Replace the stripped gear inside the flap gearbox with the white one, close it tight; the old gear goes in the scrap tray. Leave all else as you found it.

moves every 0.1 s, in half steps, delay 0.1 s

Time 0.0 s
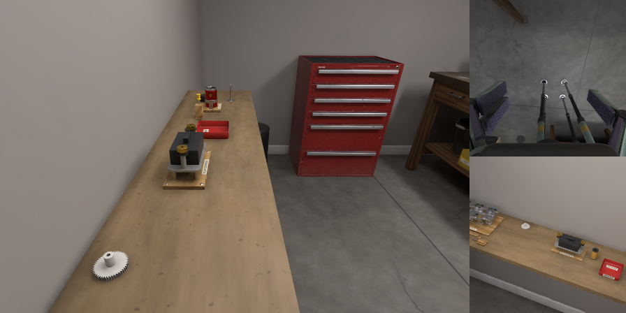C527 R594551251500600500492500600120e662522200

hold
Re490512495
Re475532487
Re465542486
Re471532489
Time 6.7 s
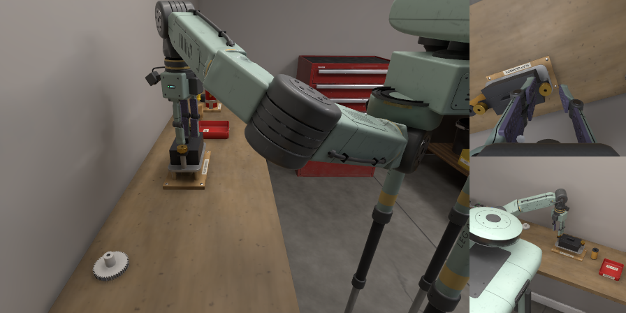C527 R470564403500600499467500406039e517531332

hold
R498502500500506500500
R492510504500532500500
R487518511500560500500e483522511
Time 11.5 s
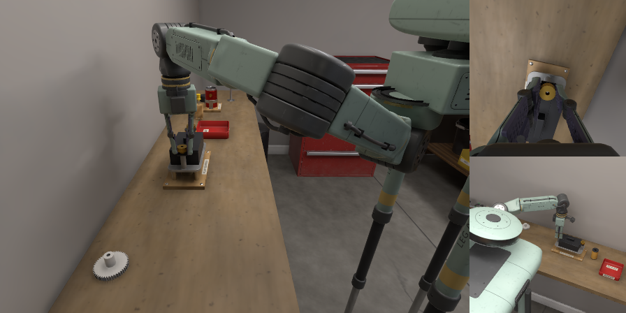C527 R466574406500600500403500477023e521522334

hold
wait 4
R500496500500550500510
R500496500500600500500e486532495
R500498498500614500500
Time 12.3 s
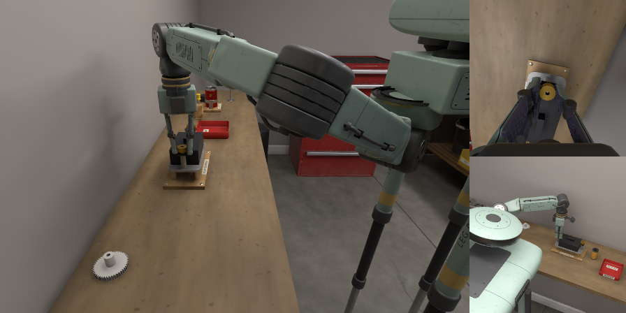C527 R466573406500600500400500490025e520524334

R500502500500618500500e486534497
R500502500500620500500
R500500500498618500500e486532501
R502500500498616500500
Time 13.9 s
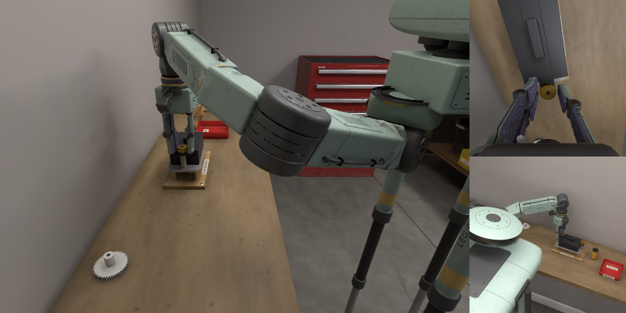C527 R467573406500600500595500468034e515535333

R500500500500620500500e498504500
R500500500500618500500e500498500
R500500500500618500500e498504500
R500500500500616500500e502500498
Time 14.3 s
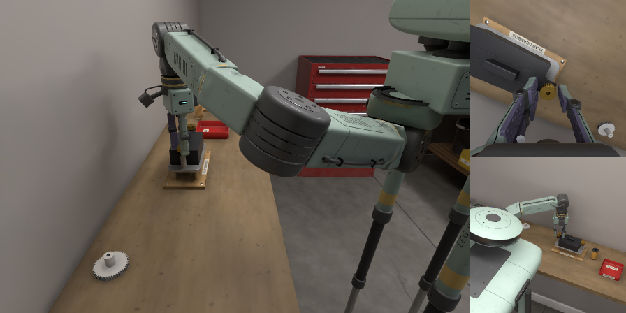C527 R467573406500600500534500406034e515534333

R500500500500610500483e502496500
R500500500500562500500
R500500500500506500500
R500500500500446500500e508484498
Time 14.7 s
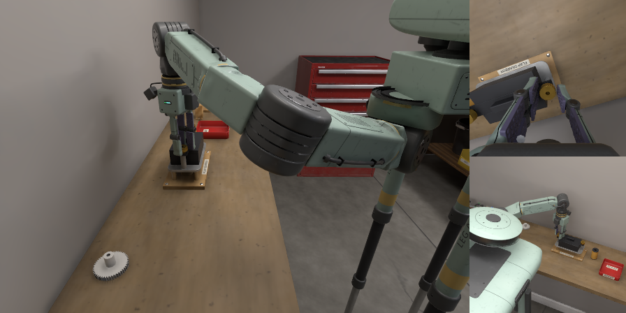C527 R467573406500600500464500407028e515534333

R500500500500404500500
R500500500500388500500e514466501
R500500500500384500500
R500500500500382500504e514466503
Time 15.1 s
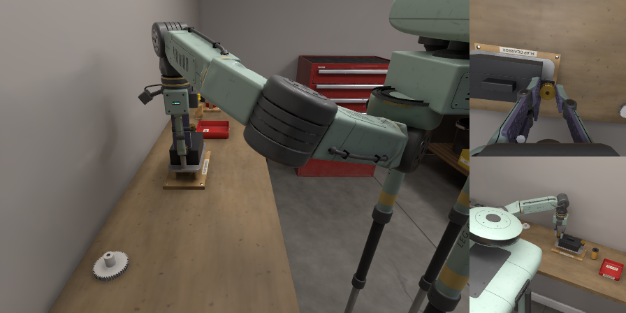C527 R467573406500600500523500403024e517530333

R500500500500384500500e506486502
R500500500500382500500
R500500500500384500500e498504500
R500500500500384500500
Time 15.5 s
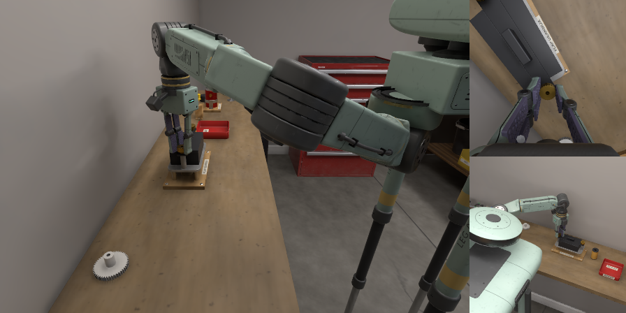C527 R467573406500600500590500457024e519525333

R500500500500384500500e498502500
R500500500500384500500
R500500500500382500500e498504500
R500500500500382500500
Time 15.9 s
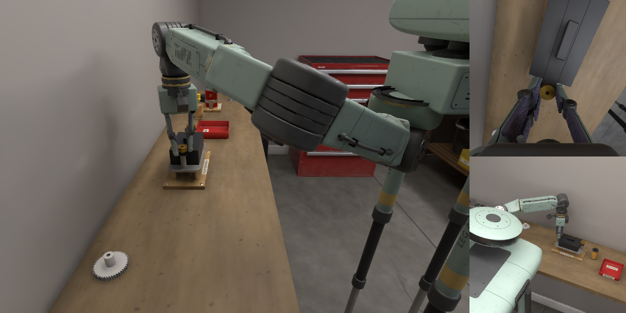C527 R467573406500600500591500541024e519525333

R500500500500384500500e496504502
R500500500500384500500
R500500500500382500500e496506500
R500500500500382500500
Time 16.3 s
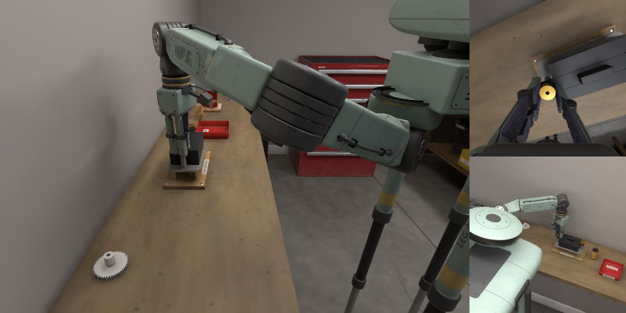C527 R467573406500600500526500597024e519525333

R500500500500382500500e500498502
R500500500500380500500e500498502
R500500500500382500500e498504500
R500500500500384500500
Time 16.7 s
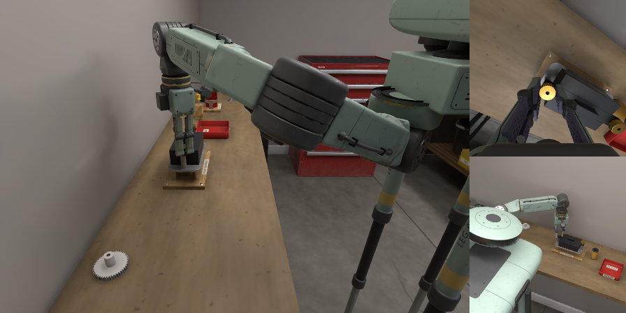C527 R467573406500600500441500581024e519526333

R500500500500384500500e504492502
R500500500500384500500e500502500
R500500500500388500500
R500500500500432500500
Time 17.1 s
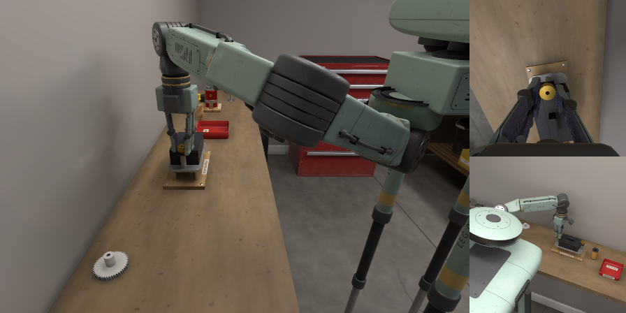C527 R467573406500600500400500505024e519525334

R500500500500476500500
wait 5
R500502500
hold
hold
R500502500500550500510
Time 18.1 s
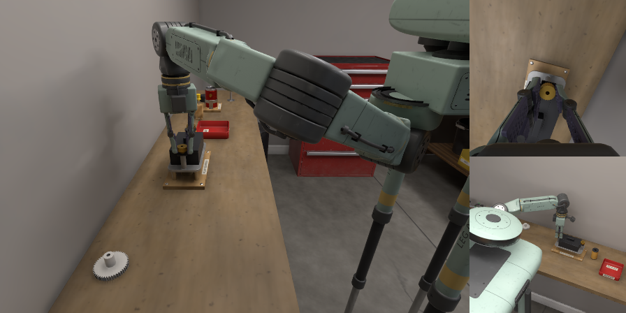C527 R466573406500600500403500475024e520524334

R500502500500600500500e486536493
R500500500500616500500
R500500500500618500500e486532499
R500502500500618500500
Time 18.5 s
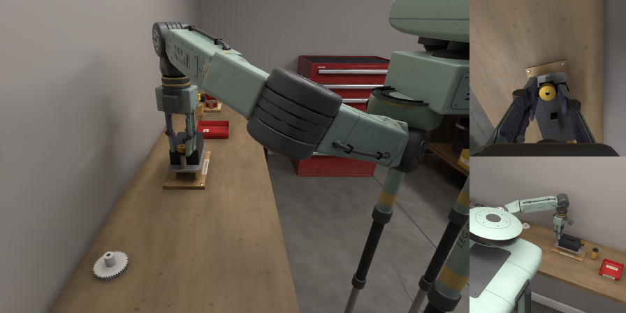C527 R466573406500600500410500543034e517531333

R500500500500618500500e488530501
R500500502500618500500e496506502
R500500500500618500500e500496502
R500498500500616500500e502494500
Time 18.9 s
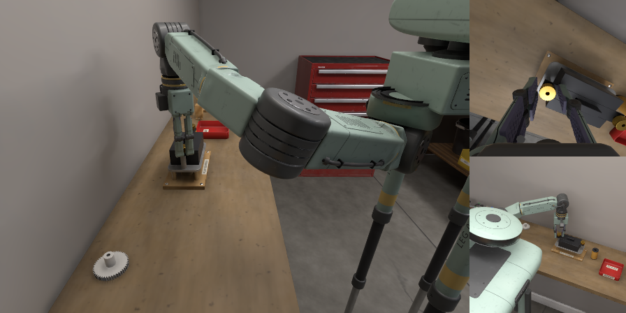C527 R466573406500600500478500597034e515534333

R500500500500618500500e502494500
R500500500498616500500
R502500500498618500500e500500500
R500502500500618500500e502496500
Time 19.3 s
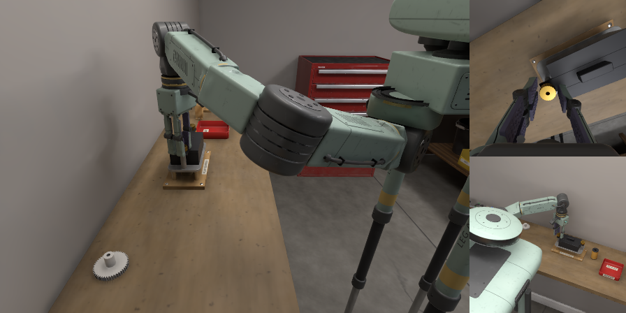C527 R467573406500600500552500585034e515535333

R500500498500618500500e500502500
R500500500500620500500e500498500
R500500500500620500500e498504500
R500500500500618500500e500498500
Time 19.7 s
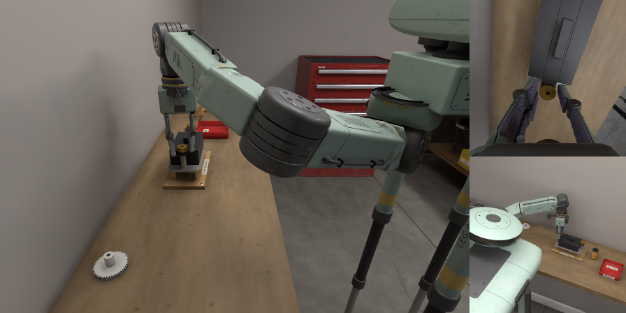C527 R467573406500600500599500512034e515534333

R498500500500618500500e502496500
R500498500500620500500e502496500
R502500500500618500500e502496500
R500500500500618500500e496510500
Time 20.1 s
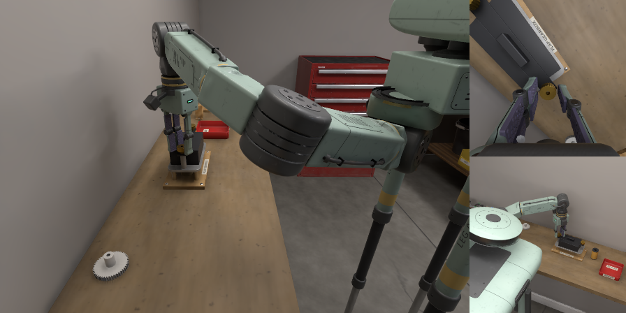C527 R467573406500600500563500422034e515534333

R500500500500616500500e500500500
R498502500500616500500e500500500
R500500500500610500483e496510500
R500500500500562500500
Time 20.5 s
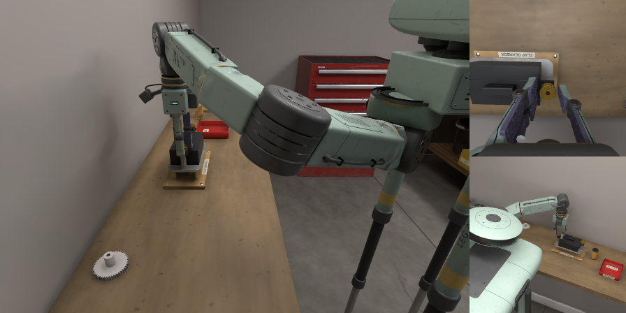C527 R467573406500600500490500400034e515535333

R500500500500504500500
R500500500500446500500e508484498
R500500500500406500500
R500498500500388500500e512470499
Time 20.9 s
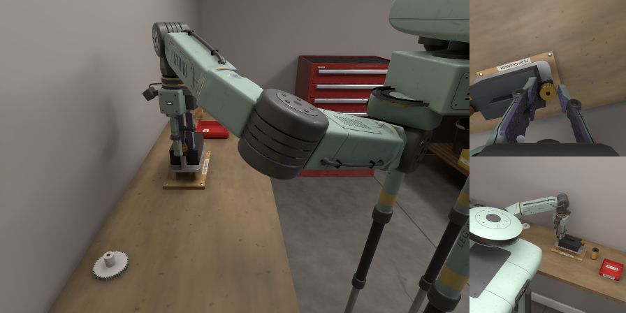C527 R467573406500600500481500402034e515535333

R500500500500382500500
R500500500500382500500e516464501
R500500500500382500500
R500500500500382500500e506488500
